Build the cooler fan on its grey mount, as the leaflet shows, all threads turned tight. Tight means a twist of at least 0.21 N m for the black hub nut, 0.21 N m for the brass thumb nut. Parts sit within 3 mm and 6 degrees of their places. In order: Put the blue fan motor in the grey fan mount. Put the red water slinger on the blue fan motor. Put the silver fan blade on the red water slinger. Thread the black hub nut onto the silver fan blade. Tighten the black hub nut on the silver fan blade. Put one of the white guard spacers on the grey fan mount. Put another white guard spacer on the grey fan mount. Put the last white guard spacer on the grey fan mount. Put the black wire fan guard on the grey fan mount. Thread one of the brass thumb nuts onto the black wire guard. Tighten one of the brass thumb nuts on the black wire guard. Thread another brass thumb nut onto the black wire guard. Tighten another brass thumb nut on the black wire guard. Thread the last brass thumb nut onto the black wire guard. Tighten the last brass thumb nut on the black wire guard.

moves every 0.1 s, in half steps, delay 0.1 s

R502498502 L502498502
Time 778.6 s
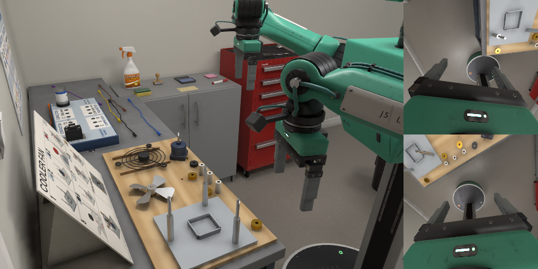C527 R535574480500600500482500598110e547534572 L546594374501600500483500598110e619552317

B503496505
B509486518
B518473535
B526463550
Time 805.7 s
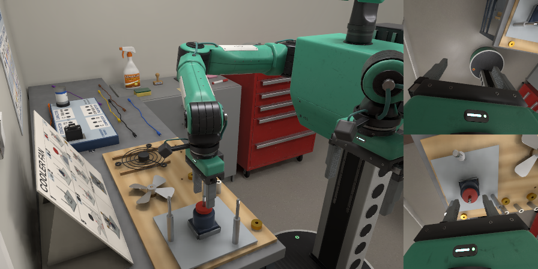C527 R505622408501600500453500588055e497559502 L573592368501600500455500589110e658557335

R440472562500482500496
R427500574500480500500
R426516576500480500497
R429530573500480500500
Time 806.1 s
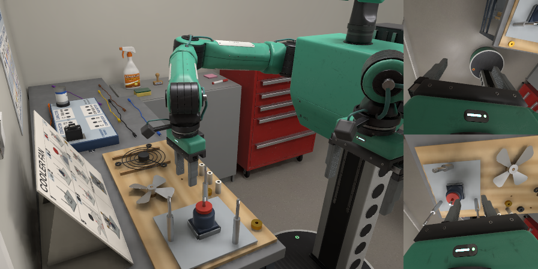C527 R488621424501600500440500580048e491559516 L573592368501600500455500589110e658557335

R433540570500480500500
R433548568500480500500
R434552566500480500495e489524547
R440550562500482500500
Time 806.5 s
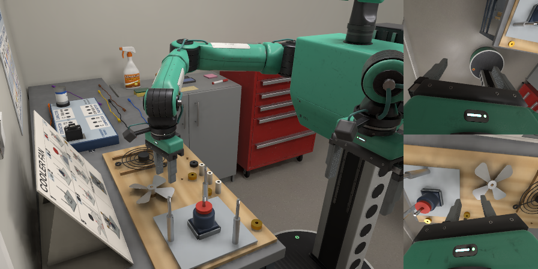C527 R474631437501600500429501570043e488564528 L573592368501600500455500589110e658557335

R447546556500484500500
R458536544500488500500
R471522529499492502500
R488510514
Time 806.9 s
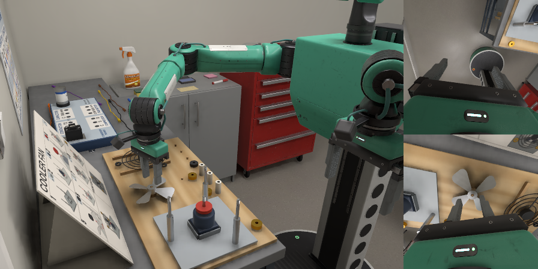C527 R466638444501600500424501565043e487568535 L573592368501600500455500589110e658557335

hold
R503498503500500500500
hold
R502500501
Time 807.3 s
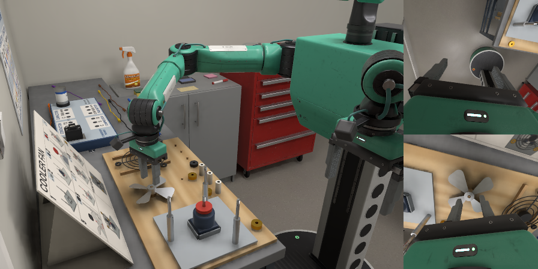C527 R466638445501600500423501564043e487568536 L573592368501600500455500589110e658557335

R503510499
R506522496
R505530498
R504528502
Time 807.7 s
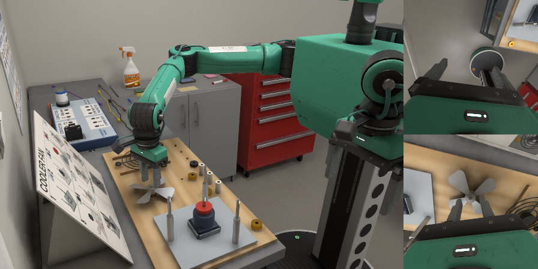C527 R466643444501600500423501564043e487570534 L573592368501600500455500589110e658557335

R501516503
R501504503
hold
R501498503500500500460
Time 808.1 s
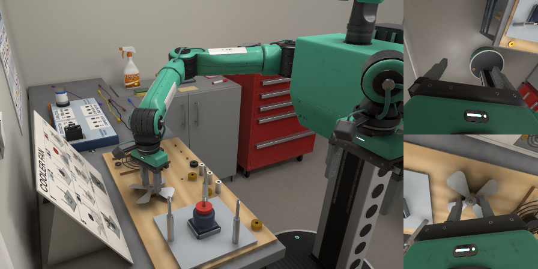C527 R467645444501600500423501564043e487572534 L573592368501600500455500589110e658557335

R501498503500500500460
R501498503500500500466
hold
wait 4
R501480503
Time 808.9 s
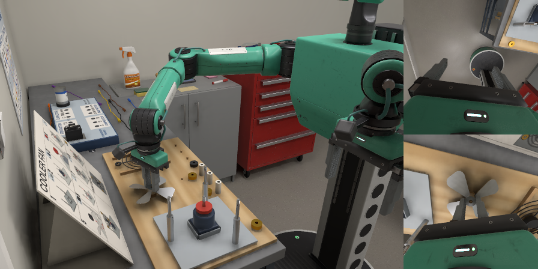C527 R467645444501600500423501564025e487572534 L573592368501600500455500589110e658557335

R504458502
R511430494500506500500
R522412483500512500500
R534404469500522500500
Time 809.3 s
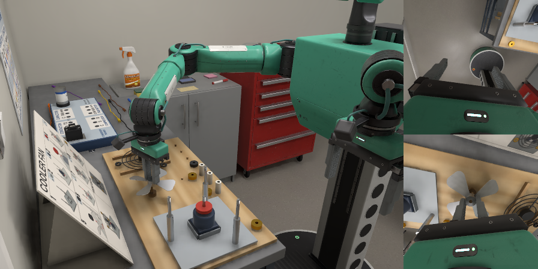C527 R469632442501600500426501567025e487565534 L573592368501600500455500589110e658557335

R544410460500530500500
R554412453500532500500
R557418450500532500500e513456451
R565430442498534499500e516458444
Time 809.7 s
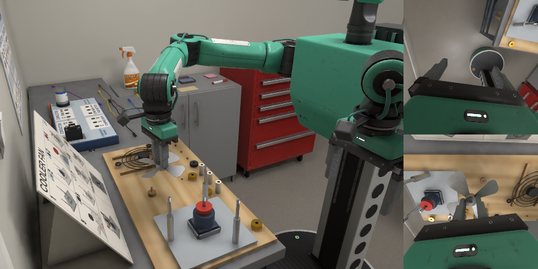C527 R479614432500600500443500582025e489556526 L573592368501600500455500589110e658557335

R570448435499536497500e520468435
R576470430501534498500
R578488426500534500500
R579502428500532500500
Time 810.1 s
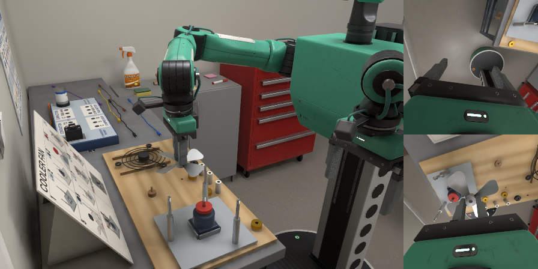C527 R497607415501600500469500595025e494550511 L573592368501600500455500589110e658557335

R572510434498532499500
R550530458498528499500
R523544481498524499500
R505540498498514499500
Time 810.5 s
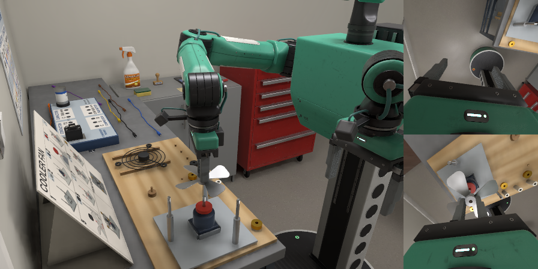C527 R506614407502600500488501599025e498553501 L573592368501600500455500589110e658557335

R501524503500506500500
R501514503500502500500
R504512502
hold
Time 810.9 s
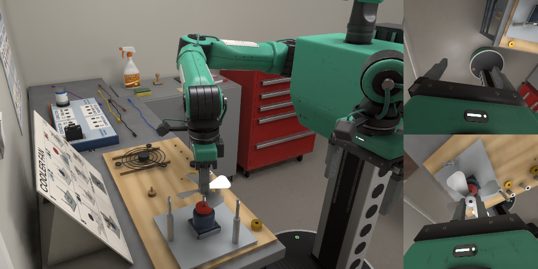C527 R506618407502600500489501599025e497555501 L573592368501600500455500589110e658557335

hold
hold
hold
R501498503499500502500
R499500502
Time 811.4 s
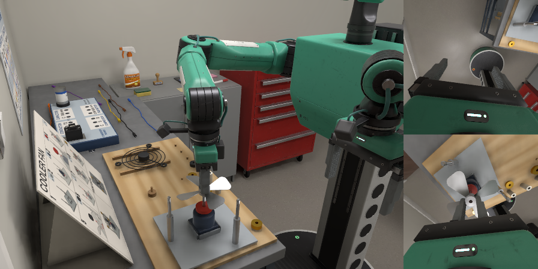C527 R506618407501600499489501599025e497555501 L573592368501600500455500589110e658557335

R499504502501500503500
R501506503
R501506503499500502500
R500506504
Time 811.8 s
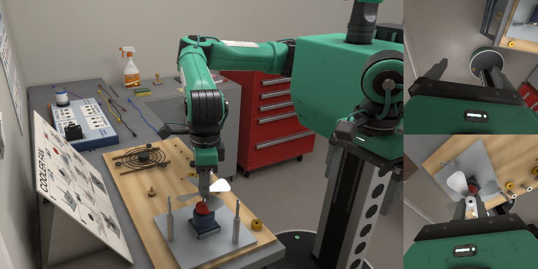C527 R506619407500600500489500599025e498556500 L573592368501600500455500589110e658557335

R500508504
R501508503
R501508503
R501510503
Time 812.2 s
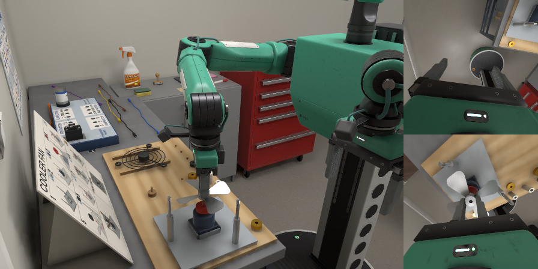C527 R505622407500600499489501599025e497557501 L573592368501600500455500589110e658557335

R501508503
R501508503
R501508503
R501510503
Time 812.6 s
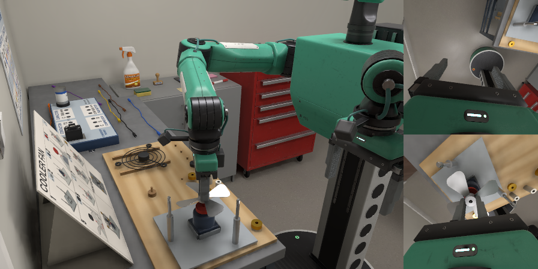C527 R505624407500600499489501599025e497558500 L573592368501600500455500589110e658557335

R501508503
R501514503
R501498503
hold
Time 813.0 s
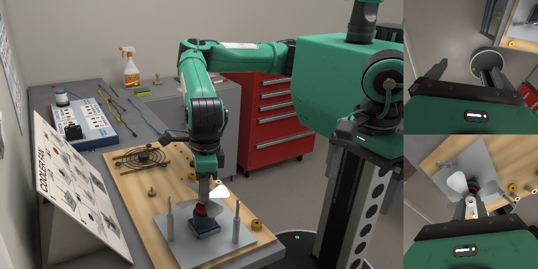C527 R505624407500600499489501599025e497558500 L573592368501600500455500589110e658557335

hold
hold
hold
hold
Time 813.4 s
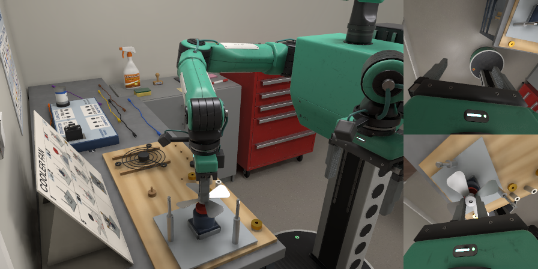C527 R506624407500600499489501599025e497558500 L573592368501600500455500589110e658557335

R501500503
R503504503
R503510503
R503514503
R501510503
R501508503
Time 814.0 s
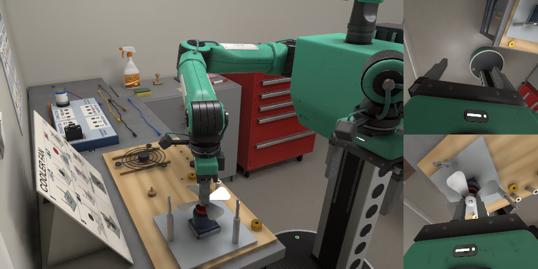C527 R506626407500600499489501599025e497560500 L573592368501600500455500589110e658557335

R501508503
R501508503
R501506503
hold
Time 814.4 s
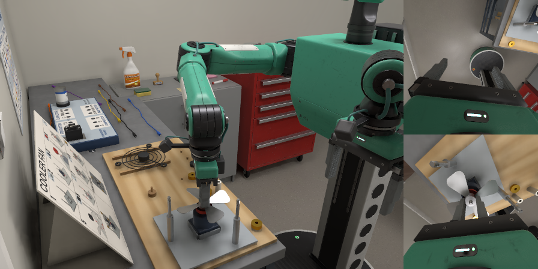C527 R506628407500600499489501599025e497561500 L573592368501600500455500589110e658557335

hold
R501498503
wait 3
R501498503500500500517
hold
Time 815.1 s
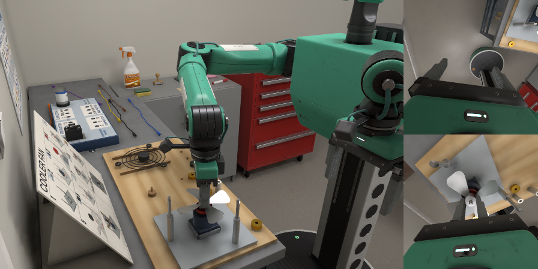C527 R506628407500600499489500599033e497561500 L573592368501600500455500589110e658557335

hold
hold
R500492504
R500476504
R501454509
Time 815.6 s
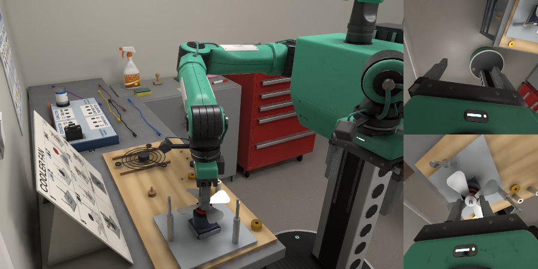C527 R506626407500600500489500599042e497560500 L573592368501600500455500589110e658557335

R500430522500498500500
R498420542500494500500
R493438575500490500500
R489464601500486500500
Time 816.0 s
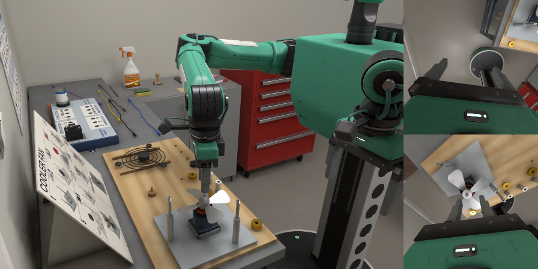C527 R505613415500600500485500599042e494552509 L573592368501600500455500589110e658557335

R487482616500486500500
R489496617501486498500
R490510615501486498500e481504605
R490522610501486498503e486510602
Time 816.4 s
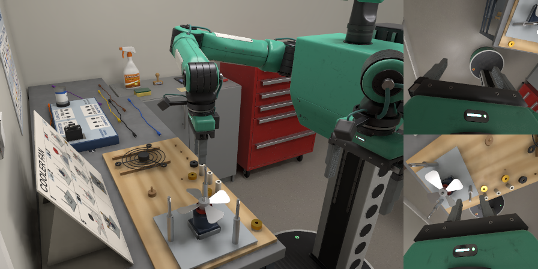C527 R502611436500600499476501597042e489551532 L573592368501600500455500589110e658557335

R490536608500486500500e492520600
R489548606500486500500e496530595
R491556602503486499500e500532591
R492558598503486499500e505530588
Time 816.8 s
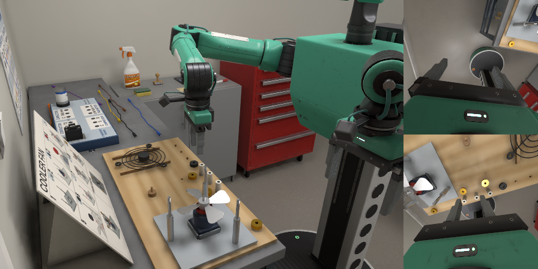C527 R500619458500600499466501594045e488556554 L573592368501600500455500589110e658557335

R492560598500486500500
R492562594500488500500
R492562588500488500500
R494562573500490500500
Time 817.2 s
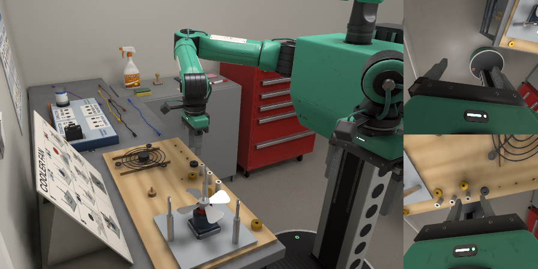C527 R497634480500600499456501590045e490563573 L573592368501600500455500589110e658557335

R496550548502494501500
R499536523
R501516509
R501504503
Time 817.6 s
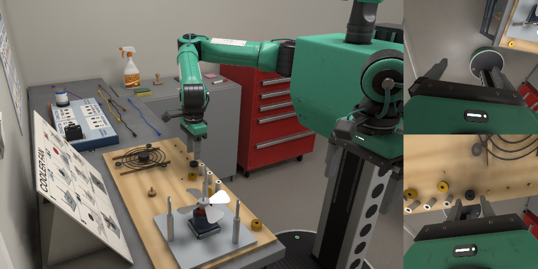C527 R497642486500600500454500589045e492567578 L573592368501600500455500589110e658557335

hold
hold
R503514499498500499500
R504532495
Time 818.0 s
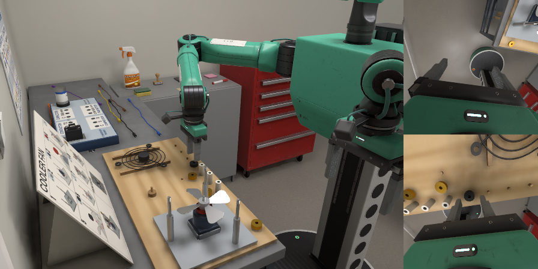C527 R497643486500600499454501589045e492568578 L573592368501600500455500589110e658557335

R503540497e495514487
R503534499
R502520501
hold
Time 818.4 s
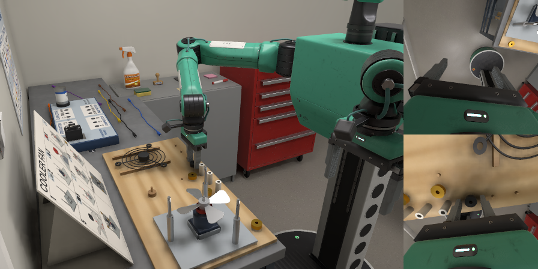C527 R497650486501600499454501589045e491570576 L573592368501600500455500589110e658557335

hold
R502498501500500500460
R502498501500500500460
R502498501500500500461
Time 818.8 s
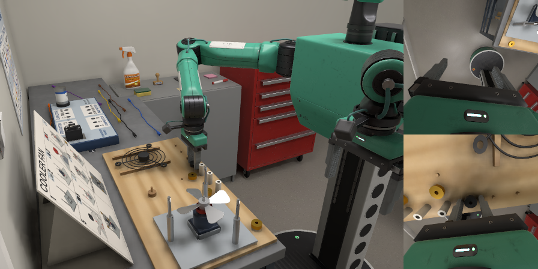C527 R497650485501600499454501589029e491570576 L573592368501600500455500589110e658557335

hold
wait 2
R499482502
R500460500
R502436490
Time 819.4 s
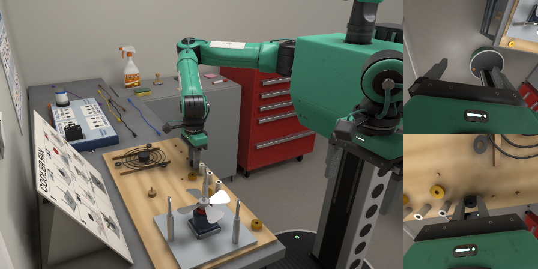C527 R497647485501600499454501589029e492569577 L573592368501600500455500589110e658557335

R506420474
R508420449
R509428426e482460428
R510436413
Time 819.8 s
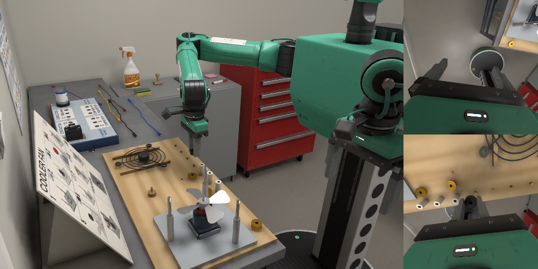C527 R498633478501600499454501589029e489562568 L573592368501600500455500589110e658557335

R511438409
R512438412
R510438411
R511444409
